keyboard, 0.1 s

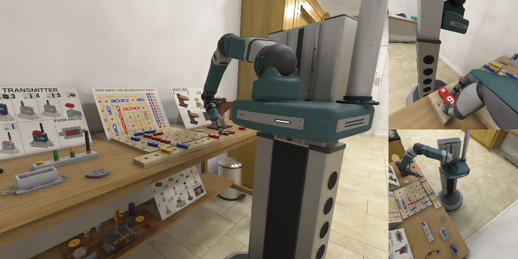R 152 234 1042, 42 90 -11, -25 0 -97, 13, tips 15 27 124, 16 67 125, 7 43 74. Base. Camera 250, 0 21 98, 100 -1 0

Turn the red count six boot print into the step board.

> x13 thumb 0 2 0 index 0 -2 0
